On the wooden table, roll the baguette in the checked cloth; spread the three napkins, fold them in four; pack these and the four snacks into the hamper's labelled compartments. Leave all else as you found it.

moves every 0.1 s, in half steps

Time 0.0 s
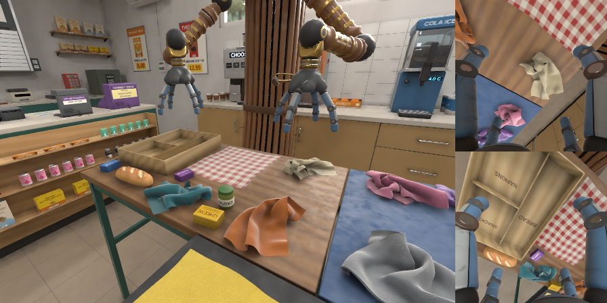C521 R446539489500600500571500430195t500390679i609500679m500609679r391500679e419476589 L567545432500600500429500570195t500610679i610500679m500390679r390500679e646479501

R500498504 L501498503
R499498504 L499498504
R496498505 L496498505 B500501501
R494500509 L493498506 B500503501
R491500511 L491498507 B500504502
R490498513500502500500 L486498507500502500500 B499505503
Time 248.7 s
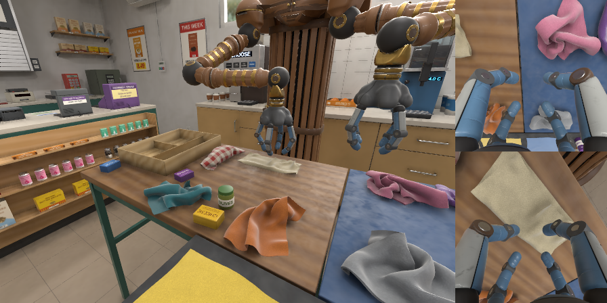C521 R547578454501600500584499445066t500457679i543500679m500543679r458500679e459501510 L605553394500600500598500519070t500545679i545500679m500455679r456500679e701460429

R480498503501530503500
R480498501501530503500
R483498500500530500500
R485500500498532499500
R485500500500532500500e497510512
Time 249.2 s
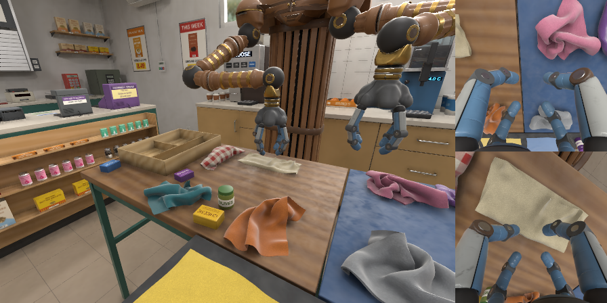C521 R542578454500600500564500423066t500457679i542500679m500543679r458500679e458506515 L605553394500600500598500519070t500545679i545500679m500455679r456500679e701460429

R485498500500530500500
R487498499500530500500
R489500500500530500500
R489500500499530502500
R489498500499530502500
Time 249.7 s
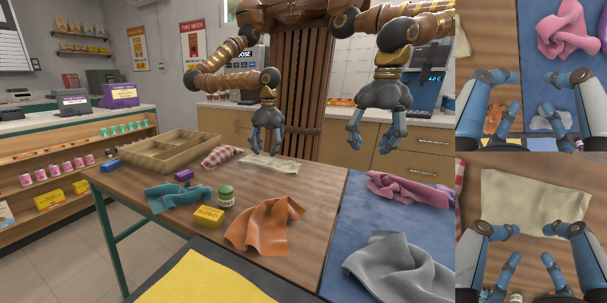C521 R539578453500600500538500408066t500457679i542500679m500543679r458500679e458509518 L605553394500600500598500519070t500545679i545500679m500455679r456500679e701460429

R493498501500528500500
R496498500500524500500e503508503
R498498499500518500500
R498498499500510500500
R499500502
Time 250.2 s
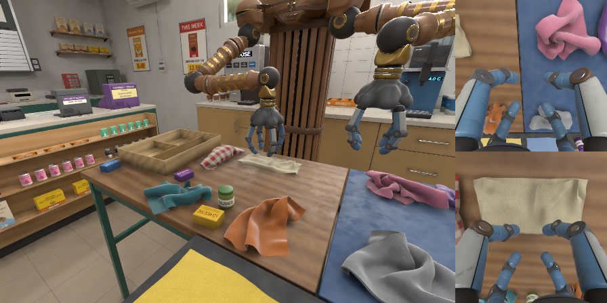C521 R538578452500600501522501402066t500457679i542500679m500543679r458500679e458512520 L605553394500600500598500519070t500545679i545500679m500455679r456500679e701460429

hold
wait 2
R499504504t500501500
R499512502498502499500t500499500i499500500m500499500r501500500
R501522503t500501500
R500530504t500502500i499500500m500498500
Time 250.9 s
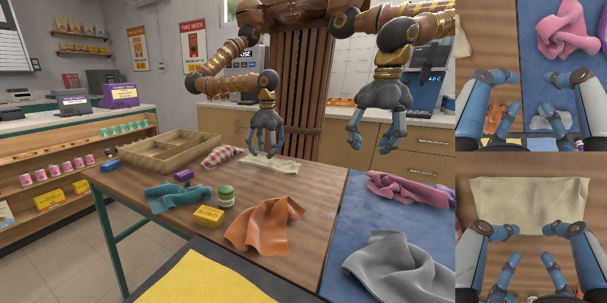C521 R538581452500600500521500402065t500457679i542500679m500542679r458500679e459513521 L605553394500600500598500519070t500545679i545500679m500455679r456500679e701460429

R499536502t500504499i494500498m500495498r506500498
R499540502t500501500i498500500m500499500r501500500
R501536503500502500500t500502500i495500499m500496499r504500499e506508500
R499530502t500500501i502500501m500501501r499500501
R499524502i502500500
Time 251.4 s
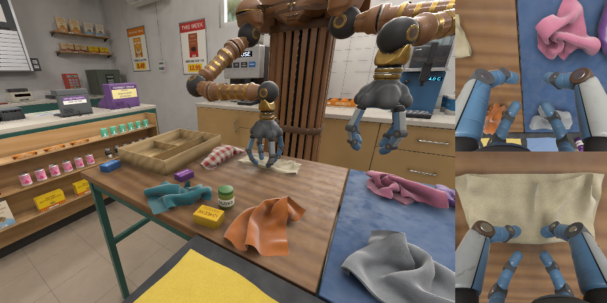C521 R538591452500600500520500402058t500461679i538500679m500538678r462500678e461516522 L605553394500600500598500519070t500545679i545500679m500455679r456500679e701460429

R500518504
R500514504i501500500
R499512502
R499510502
R499506502
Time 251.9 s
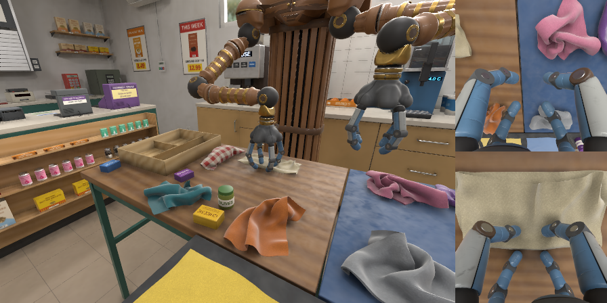C521 R538596452500600500520500402060t500460679i540500679m500540679r461500679e462518523 L605553394500600500598500519070t500545679i545500679m500455679r456500679e701460429

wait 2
Rr499501500
Rt500499500
hold
Rr499500500
Rt500502500i498500500m500498500r502500500
R500504504t500503499i495500499m500495498r505500498
R502504505t500509497i487500495m500486495r514500495
R501502507t500514494i480500491m500479491r521500491
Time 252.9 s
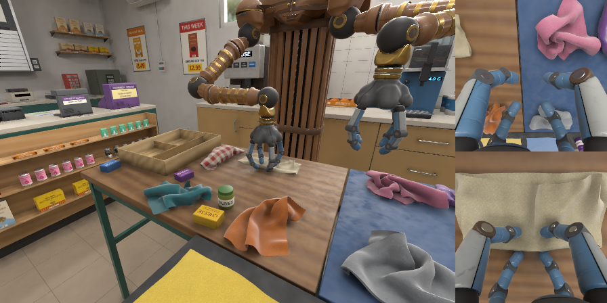C521 R538596453500600501520500402051t500464677i535500677m500534677r466500677e462519523 L605553394500600500598500519070t500545679i545500679m500455679r456500679e701460429

R501502507t500513495i482500492m500482492r518500492
Rt500509497i488500495m500488495r512500495
R502498505t500505499i494500499r506500499
R501498507t500504500i496500500m500496500r504500500
R501500507t500492506i512500509m500512509r487500509
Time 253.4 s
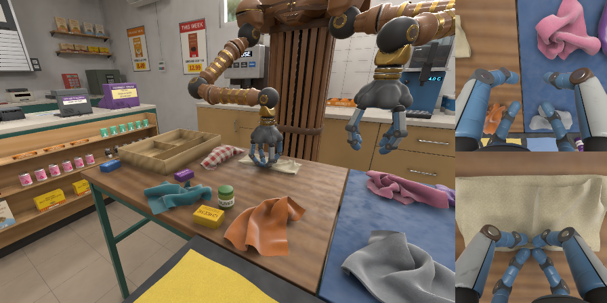C521 R539596453500600500520500402017t500479673i516500670m500515670r485500670e462519524 L605553394500600500598500519070t500545679i545500679m500455679r456500679e701460429

R502500505t500489506i514500508m500515509
R502498505t500495503i506500504m500506504r494500504
R501500507t500505498i491500496m500491495r510500495
R501502507t500512494i481500491m500480490r520500490
Rm500484492r516500492
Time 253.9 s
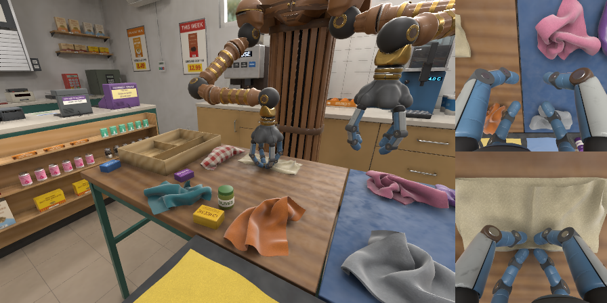C521 R539596454500600500520500402019t500478674i517500673m500517672r484500673e462519524 L605553394500600500598500519070t500545679i545500679m500455679r456500679e701460429

R502500505t500506498m500491496
Rt500503500i495501498r504500499
R501498507i495502498m501495498r504500499
R501498507t500503499i493502497m501494497r505500498
R502500505m501493497r506500497
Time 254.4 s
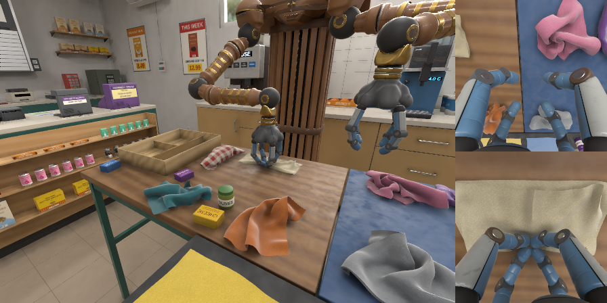C521 R540596455500600500520500402009t500484673i513498672m499512672r489500671e462520524 L605553394500600500598500519070t500545679i545500679m500455679r456500679e701460429

R502500505t500504499m501492497
R502500505i492502496
R500500504m501492496r507500497
Rt500504498i491502495m501491495r508500496
Rt500505498i490502495
hold
Rm501491495r508500496
Rm501490495r509500496
Rt500505497i490502494
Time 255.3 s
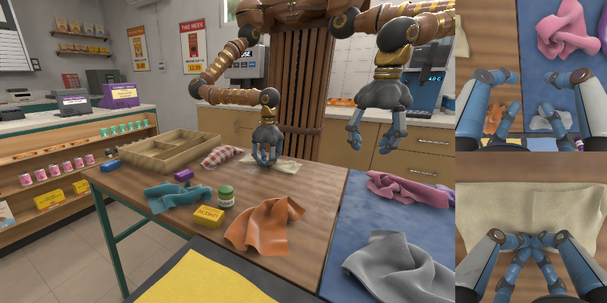C521 R540596456500600500520500402007t500485674i512498673m499512673r490500673e462520525 L605553394500600500598500519070t500545679i545500679m500455679r456500679e701460429

Rt500506497i489502494m501489494
Rr509500495
R499500502 L501498503
R497498497r510500495 L504498501
R495494491500498500500 L510498502
R492490482500494500500t500507497i489502494 L516498502
R492488477499490502500m501489494r510500494 L522498504
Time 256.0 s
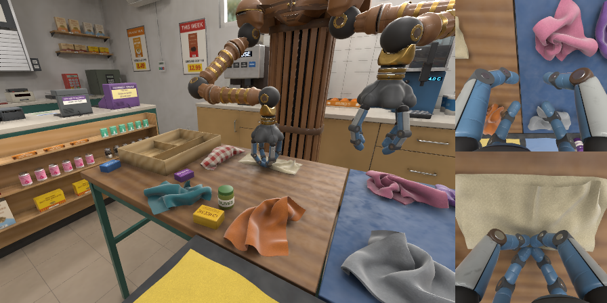C521 R539595452500600501523500403008t500485675i512498674m498512674r490500673e462519523 L608553394500600500598500520070t500545679i545500679m500455679r456500679e703460430

R496488477497486501500i488502494 L526498504
R500492478498482499500i488502493m502487493r511500493e502478475 L529498503e514492512
R503496482500478500500t500508496 L531496504
R505496483500474500500i488502493 L528496505
R510496480498474499500 L528498505
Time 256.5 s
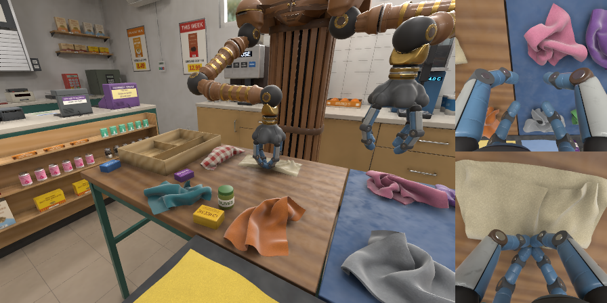C521 R540594446500600500543500410007t500485675i512498674m498512674r490501673e463513517 L616553394500600500598500519070t500545679i545500679m500455679r456500679e709458435

R512498481498474499500r512500493 L527498507
R513498484500474500500i487502492 L527498507
R515496484500474500500 L527498507
R519498486498474499500t500508495m502486492 L526498506
R519498486498474499500e516480472 L527498509
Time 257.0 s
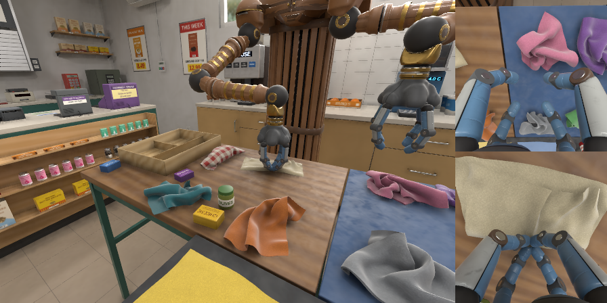C521 R544594441500600500564500423007t500485675i512498674m498512674r490500674e466510510 L624553395500600500598500519070t500545679i545500679m500455679r456500679e714458441

R518498488500474500500 L527498509
R519498490500474500500 L527498509
R523498492500474500500 L526498510
R525498493498474499500 L526498510
R527498496498474499500 L525498512
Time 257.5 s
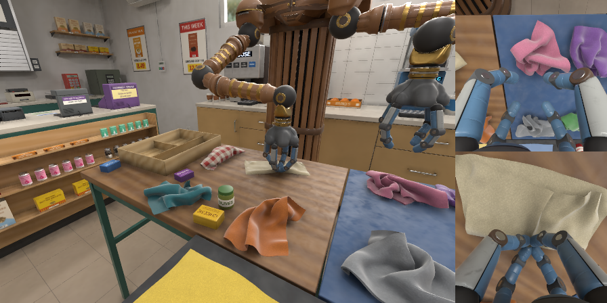C521 R551594438500600500581500442007t500485675i512497674m499512674r490501674e471506504 L632553397500600500598500519070t500545679i545500679m500455679r456500679e719457447

R527498496500474500500 L523498512
R531498497500474500500 L523498512e511494515
R532498500500472500500 L523498512t500501500i501500500m500499500r499500500e511492515
R532498500500472500500 L524500514e509492514
R532498500500474500500 L523502513t500502500i502500500m500498500r498500500e512500518
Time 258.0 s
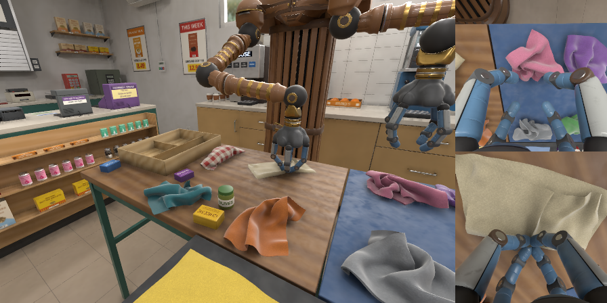C521 R559594436500600500593501463007t500485675i512497674m499512674r490501674e477503498 L638553399500600500598500520071t500545679i545500679m500455679r455500679e724455452

R532498500498474499500 L523502513m500499500
R534498501498474499500 L524504516m500499500
R534500501500476500500 L522506515i501500500m500499500r499500500
R534498501500476500500 L522506515t500501500i501500500r499500500
R534498501501478498500e530490480 L524508516i501500500m500499500r499500500
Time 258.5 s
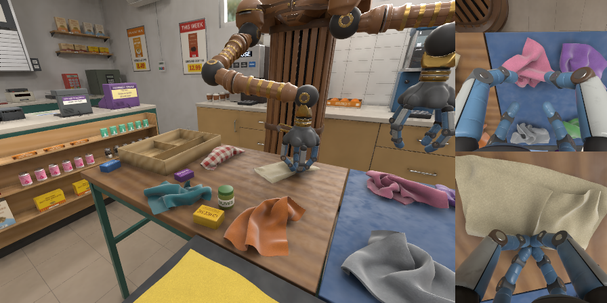C521 R569594436500600500599500489007t500485675i512497674m499512674r490501674e484501493 L645555403500600500598500519074t500547679i547500679m500453679r453500679e728455459

R537498504501478498500 L524508516t500502500i502500500m500498500r498500500
R537498504498478499500 L521508517t500501500i501500500
R539500505498480499500 L520510519t500501500i501500500
R538500507500480500500 L522510520i501500500
R538498507500480500500 L520510519t500501500m500499500r499500500e509494516
